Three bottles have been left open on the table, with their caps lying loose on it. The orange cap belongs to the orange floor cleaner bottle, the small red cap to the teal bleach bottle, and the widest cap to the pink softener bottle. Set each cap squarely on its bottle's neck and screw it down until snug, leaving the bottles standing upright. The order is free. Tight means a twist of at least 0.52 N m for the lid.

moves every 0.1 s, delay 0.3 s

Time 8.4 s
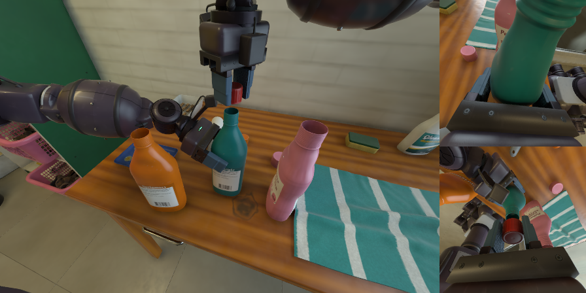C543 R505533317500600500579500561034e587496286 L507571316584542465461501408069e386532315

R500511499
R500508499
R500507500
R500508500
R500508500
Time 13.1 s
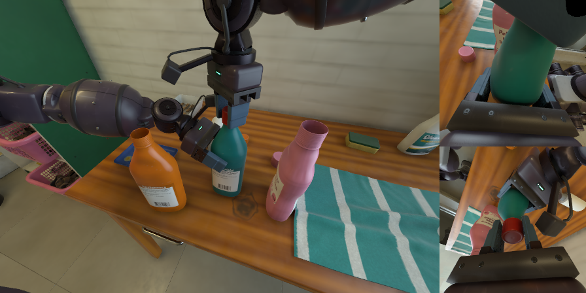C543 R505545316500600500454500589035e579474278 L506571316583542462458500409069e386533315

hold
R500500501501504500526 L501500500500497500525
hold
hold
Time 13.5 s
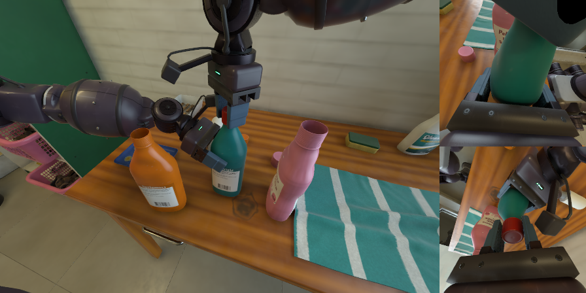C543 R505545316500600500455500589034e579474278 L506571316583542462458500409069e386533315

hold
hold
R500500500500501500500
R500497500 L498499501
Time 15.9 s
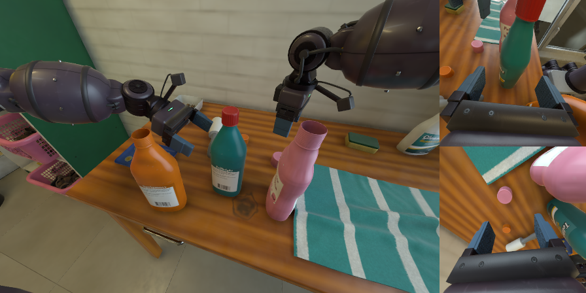C543 R547567337500600500454500411074e608507277 L489563324583542464461500408094e374524305

R502541501500475500500e498520504
R500528501500484500500
R500513500500492500500
R500505499
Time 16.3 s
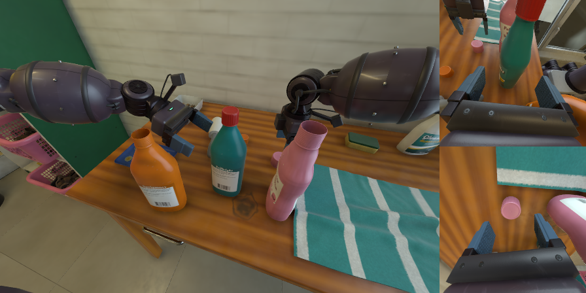C543 R551587339500600500502500400074e609518278 L489563324583542464461500408094e374524305

R500500500
hold
hold
R499509502
R499517504
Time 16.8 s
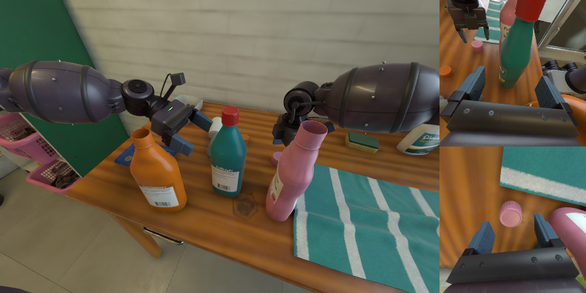C543 R551590339500600500509500400074e609520279 L489562324583542464461500408094e374524305

R499523503
R500522502
R500519500
R500516499
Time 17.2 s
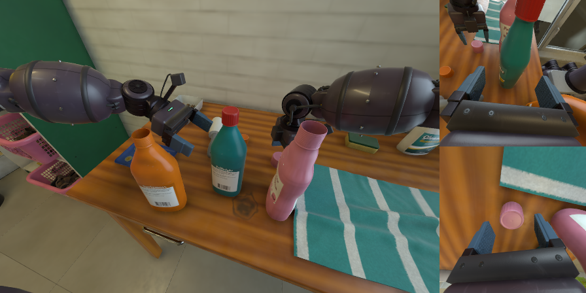C543 R551595340500600500509500400074e607523280 L489563324583542464461500408094e374524305

R500509500
R500504500
hold
R500500500500500500460
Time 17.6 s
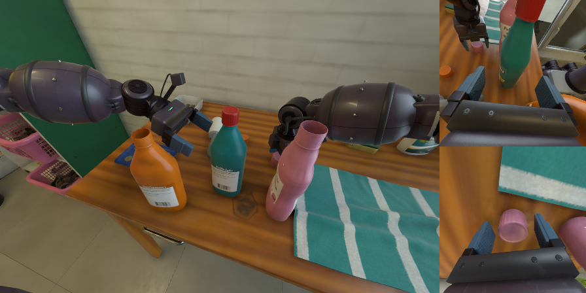C543 R550602340500600500509500400074e607527280 L489562324583542464461500408094e374524305

R500500500500500500460
R500500500500500500460
hold
hold
R500500500500500500460
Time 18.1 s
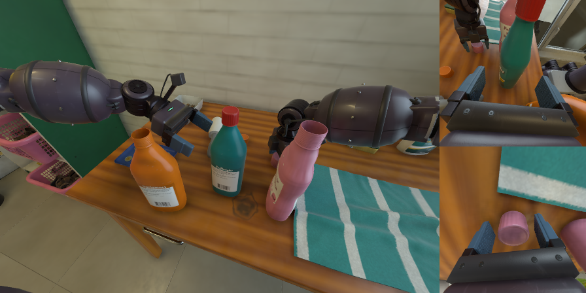C543 R551602340500600500509500400074e607527280 L489562324583542464461500408094e374524305

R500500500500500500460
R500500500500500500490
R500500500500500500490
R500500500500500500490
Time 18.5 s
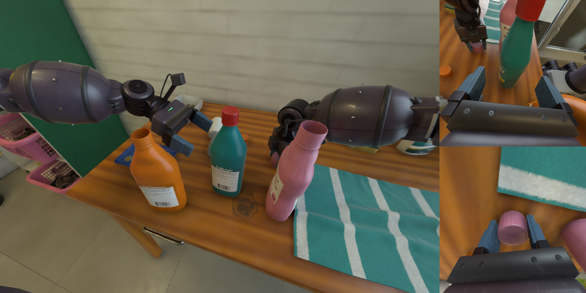C543 R551602340500600500509500400049e607527280 L489562324583542464461500408094e374524305

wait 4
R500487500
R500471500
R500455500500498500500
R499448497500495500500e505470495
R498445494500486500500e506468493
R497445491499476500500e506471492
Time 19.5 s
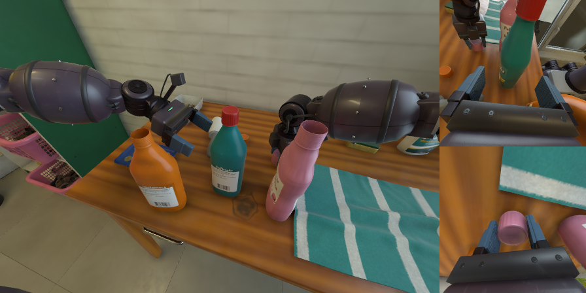C543 R551595340500600500509500400049e608522279 L489562324583542464461500408094e374524305

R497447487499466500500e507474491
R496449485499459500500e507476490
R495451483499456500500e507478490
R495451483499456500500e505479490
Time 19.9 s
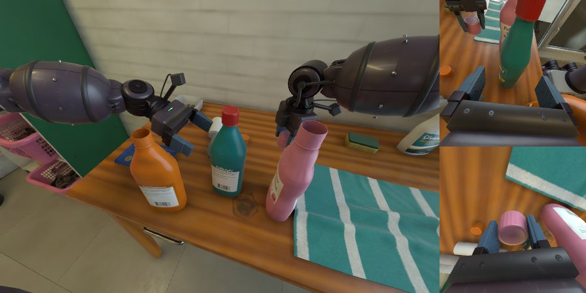C543 R550572337500600500533500406050e611510276 L489562324583542464461500408094e374524305

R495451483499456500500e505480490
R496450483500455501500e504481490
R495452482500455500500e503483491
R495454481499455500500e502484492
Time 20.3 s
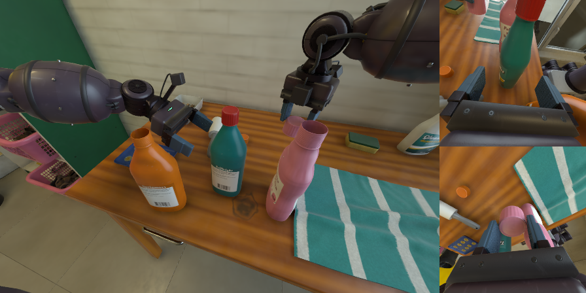C543 R548549329500600500586500449049e613501272 L489562324583542464461500408094e374524305

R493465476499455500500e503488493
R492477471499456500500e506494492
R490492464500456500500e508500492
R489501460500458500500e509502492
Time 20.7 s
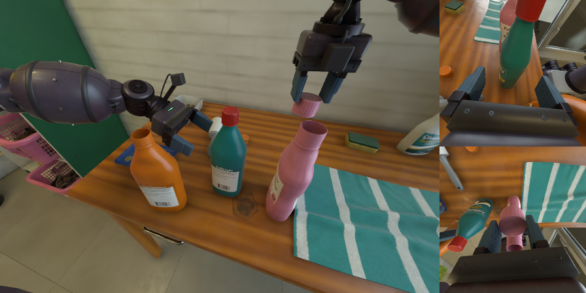C543 R546532322500600500600500503048e614494268 L489562324583542464461500408094e374524305

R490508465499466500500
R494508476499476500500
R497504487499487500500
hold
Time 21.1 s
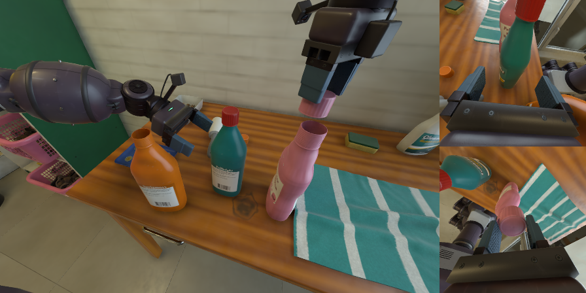C543 R542530308500600501580499560048e618495265 L489562324583542464461500408094e374524305

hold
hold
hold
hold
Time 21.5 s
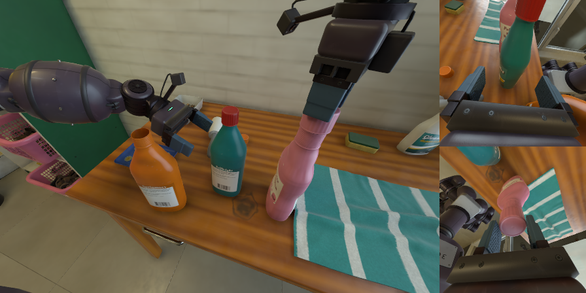C543 R541531302500600500569500572048e618496265 L489562324583542464461500408094e374524305

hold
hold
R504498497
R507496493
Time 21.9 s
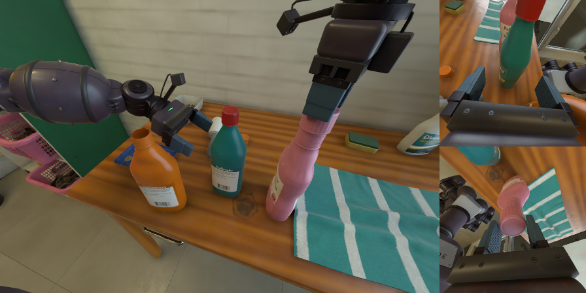C543 R541531303500600500569500572048e618496265 L489562324583542464461500408094e374524305

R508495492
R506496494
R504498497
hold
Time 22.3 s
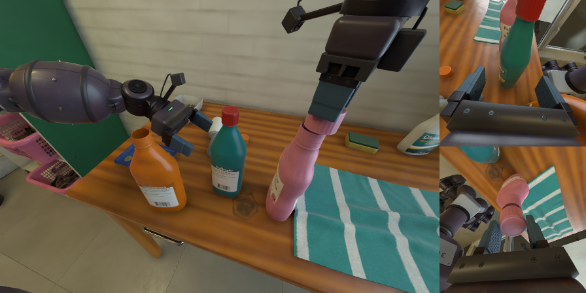C543 R543530300500600500569500572048e620495263 L489562324583542464461500408094e374524305

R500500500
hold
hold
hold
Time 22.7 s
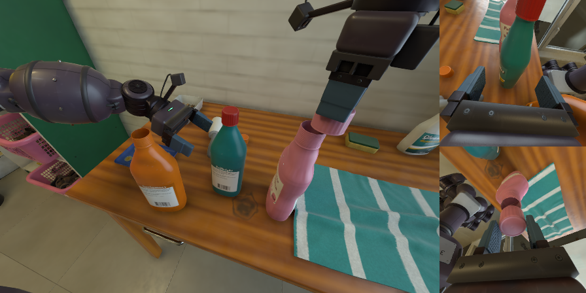C543 R544529300500600500569500572048e621495261 L489562324583542464461500408094e374524305

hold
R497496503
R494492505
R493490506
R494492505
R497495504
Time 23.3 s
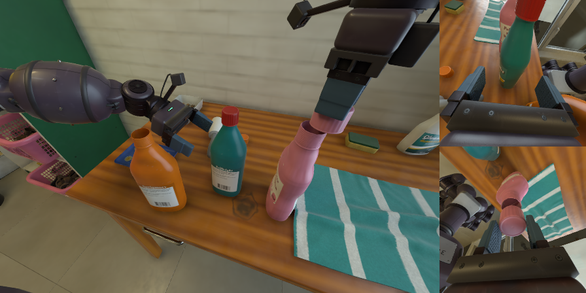C543 R543528301500600500569500572048e620495263 L489562324583542464461500408094e374524305

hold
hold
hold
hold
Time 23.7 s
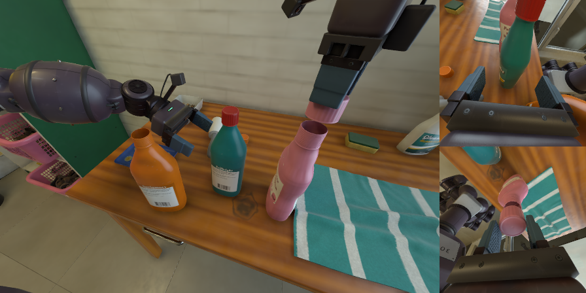C543 R541526302500600500569500572048e618494264 L489562324583542464461500408094e374524305

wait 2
R500505500
R499510500
R499512500
R499509501e501501500
R500508500
R500507500
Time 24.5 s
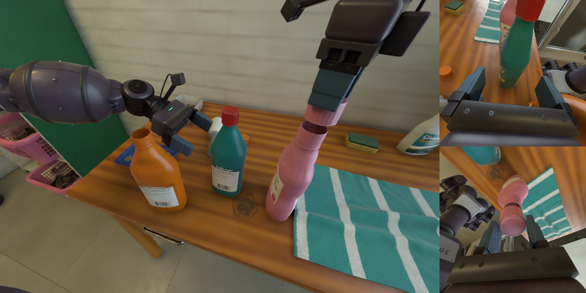C543 R541529302500600500569500572048e618495265 L489562324583542464461500408094e374524305

R500508500
R500507500
R500507500
hold
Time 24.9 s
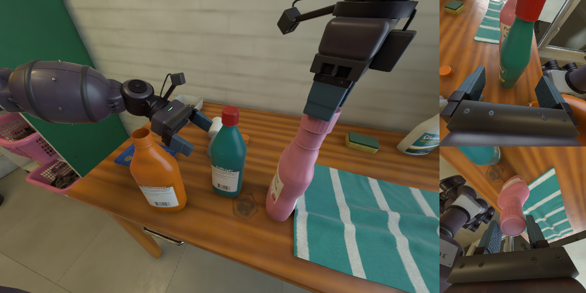C543 R541531302500600500569500572048e618496265 L489562324583542465461500408094e374524305

hold
hold
R500503501
R500499501
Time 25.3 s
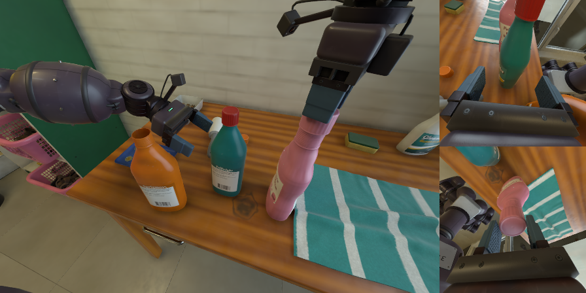C543 R541532303501600501570499572048e619496265 L489563324583542464461500408094e374524305

R500498501
R501499501
R501500500
R500502500
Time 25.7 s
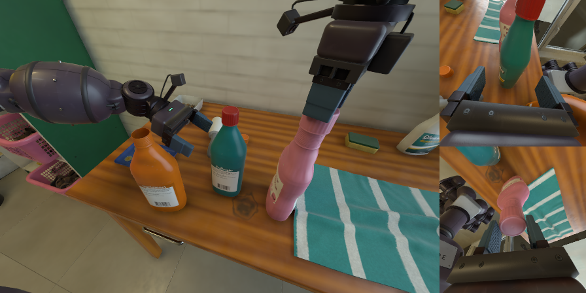C543 R541531302500600500569500572048e618496265 L489562324583542464461500408094e374524305

R500505501
R500506501
R500504500
hold
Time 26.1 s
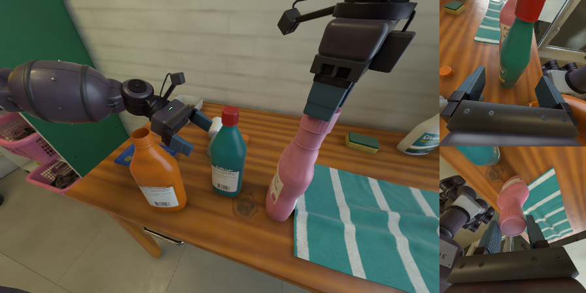C543 R541532303500600500569500572048e618496265 L489562324583542464461500408094e374524305

hold
hold
R500504500
R500508500
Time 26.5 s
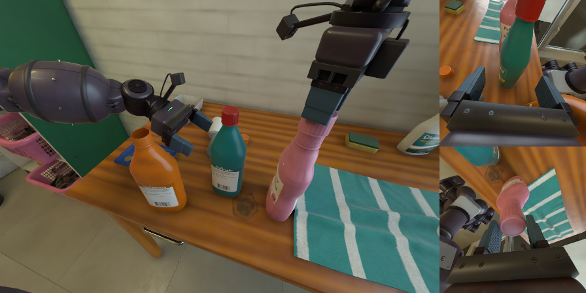C543 R541533303500600500569500572048e619497265 L489562324583542464461500408094e374524305

R500511500
R500510500
R500510500
R500509500500500500514
hold
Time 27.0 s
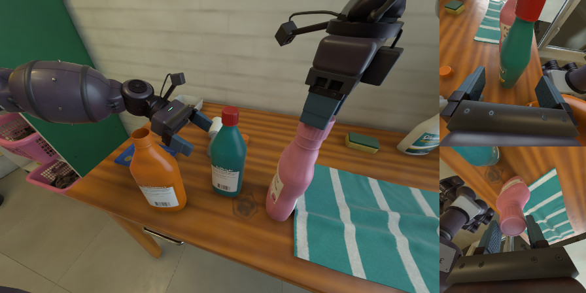C543 R541536303500600500569500572048e619499265 L489562324583542464461500408094e374524305

R500502500
hold
hold
hold
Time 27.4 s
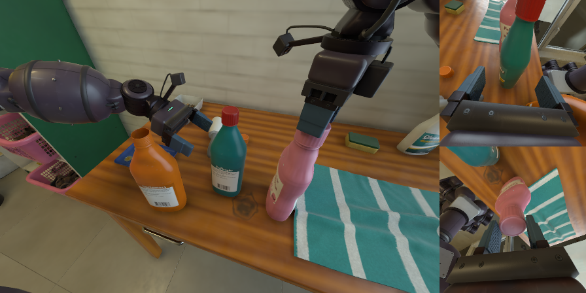C543 R541539303500600500569500572048e619500265 L489562324583542464461500408094e374524305

R500501500
R500506500e501500499
R500512500e501503500
R500513500e502505500
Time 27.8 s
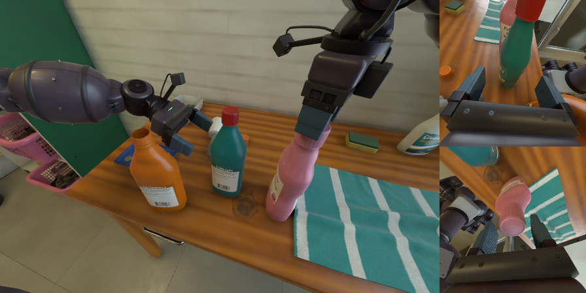C543 R541539303500600500569500572062e619500266 L489562324583542464461500408094e374524305

R500512499e501505501
hold
hold
hold
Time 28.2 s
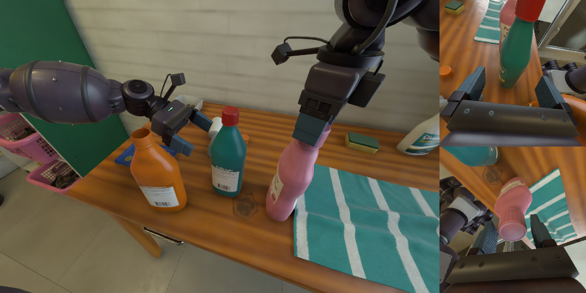C543 R541543303500600500569500572062e619501266 L489563324583542464461500408094e374524305

R500501500500500500460
R500501501500500500460
R500501500500500500460
hold
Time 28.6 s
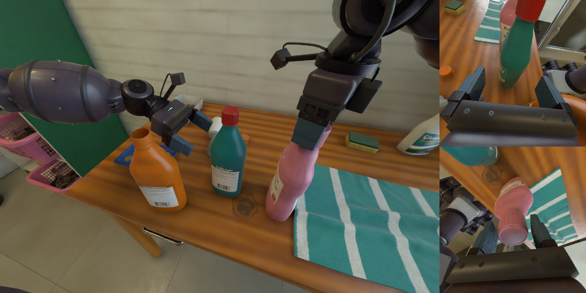C543 R541544302500600500569500572062e620501266 L489562324583542464461500408094e374524305

hold
R500500500500500500460
R500500500500500500490
R500500500500500500490
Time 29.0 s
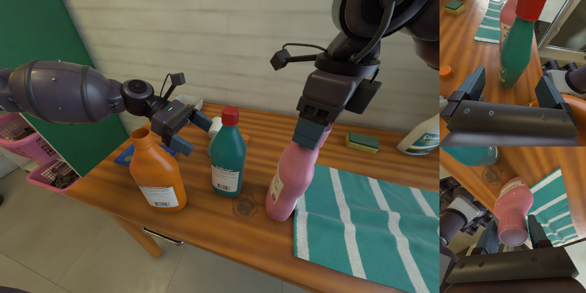C543 R541544302500600500569500572049e620501266 L489562324583542464461500408094e374524305

R500500500500500500490
hold
hold
hold
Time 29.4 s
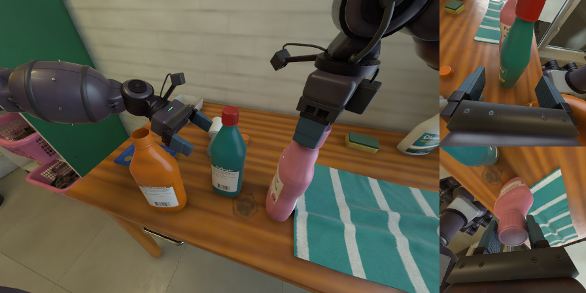C543 R541544302500600500569500572049e620502266 L489562324583542464461500408094e374524305

hold
R500502500
R500503500500502500500
R500504500500514500500
R500504500500530500500
R500504500500545500500e500494498
R500503500501554500500e498491498
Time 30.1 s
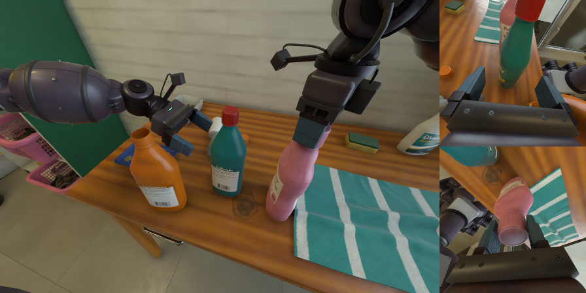C543 R541544303500600500578500563049e620502266 L489562324583542464461500408094e374524305

R500503500501558500500
R500503501501559500500e499492498
R500503501501559500500
R500503501501560499500e498490498
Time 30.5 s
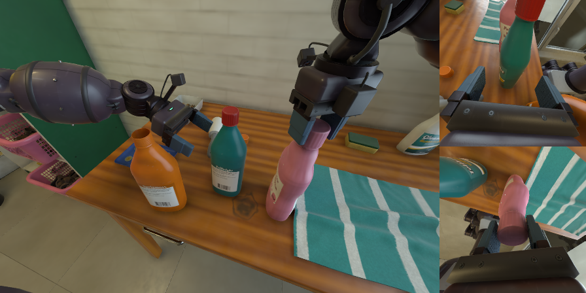C543 R541544303500600500600500493049e619499265 L489563324583542464461500408094e374524305

R500503500501560499500
R500503500501560499500e498489497
R501503500500559499500
R501502500500559499500e498489497
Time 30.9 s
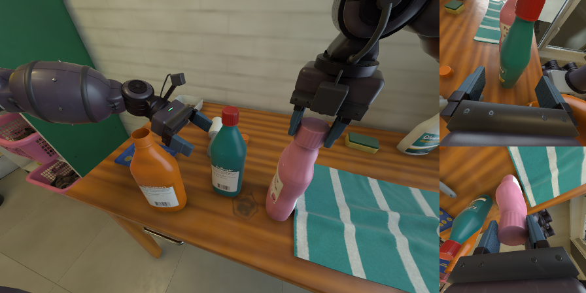C543 R541544303499600500569500428049e619495264 L489562324583542464461500408094e374524305

R501502500500560499500
R500502500500560499500e496488498
R500502500500560499500
R500502500500559499500
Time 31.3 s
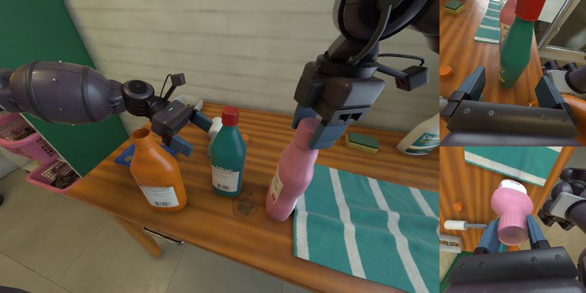C543 R541545303499600500494500400049e618491263 L489562324583542464461500408094e374524305

R501502500500559499500e496488497
R501501500500559499500
R500501500499560499500
R500501500499558499500e495488498
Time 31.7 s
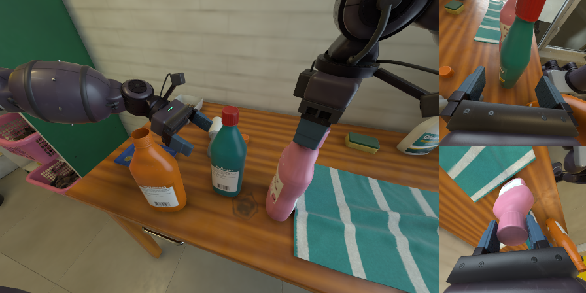C543 R541545303499600501416500446049e617487262 L489562324583542464461500408094e374524305

R500501500499548499500
R500501500499536499500
R500501500499521500500
hold
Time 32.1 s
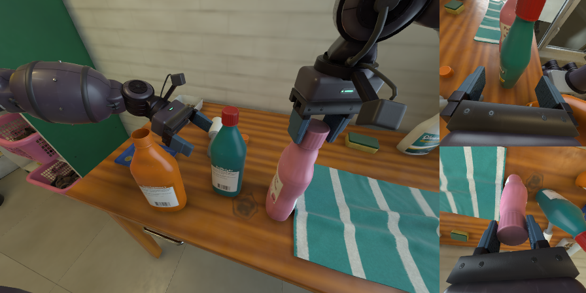C543 R541545303500600501401500517049e615482261 L489562324583542464461500408094e374524305

hold
hold
R501492500 L502498511500503500500e507501507
R501484501 L505495523500507500500
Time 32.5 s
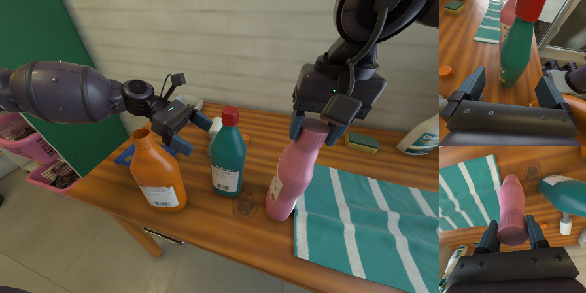C543 R541545303499600501404499529049e615482260 L489562324583542464461500408094e374524305

R500476503500497499500 L509491536500511500500
R498475506501494500500 L513490539500513500500
R497477514500485500500e493495503 L525490534500514500500e543526532
R497485523500476500500e490500510 L538492524500513500500
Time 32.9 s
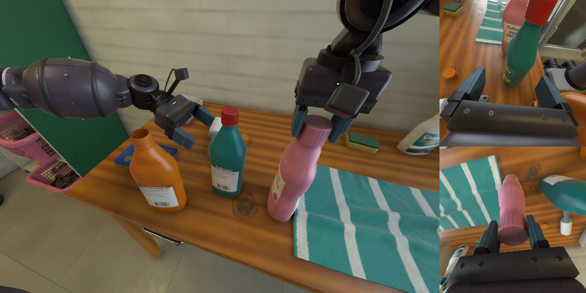C543 R541541303500600500404500528049e615480259 L491560332580542457453500412094e379527310

R496492528500470500500e489506515 L547493512500512500500
R495497529500469500500e489510517 L549493504500510500500
R496497528500469501500e489510516 L549493499500509500500
R496497528500469501500e488510516 L545494498500508500500
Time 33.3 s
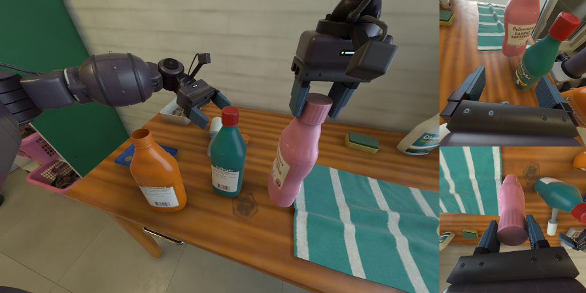C543 R540535311500600500400500499049e612480262 L504556343571542443437500422094e399535323

R496498529500469500500e487510516 L534496499500506500500
R496498529501470500500e486509516 L522499500
R496498522501476500500e489507512 L509499500500501500500
R497497515500482500500e491505509
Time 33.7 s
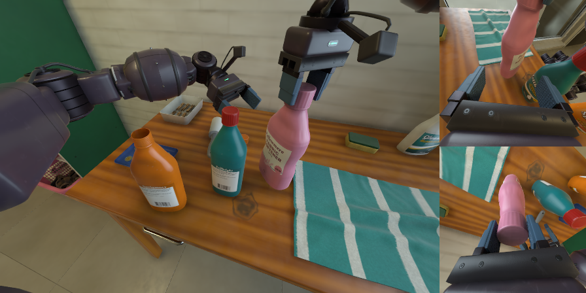C543 R538535323500600499410500456049e606485270 L522554343563542435428500430094e417538330

R499497507e494502505 L500500499
R499497502500497500500e497500502
hold
hold
